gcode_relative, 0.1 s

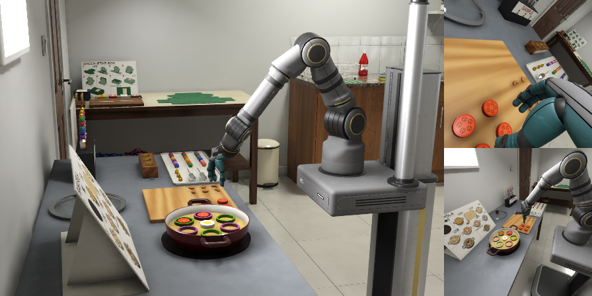R 444 -102 906, 1 0 -100, 31 -95 0, 47, tips 12 9 105, 18 69 106, 3 69 106. Base. Camera 782 1509 1424, -21 -95 -24, -98 21 0

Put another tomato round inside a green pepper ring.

G91 G1 X-6.1 Y-8.7 Z-13.8 A0.0 B0.0 C-3.8 S47.2
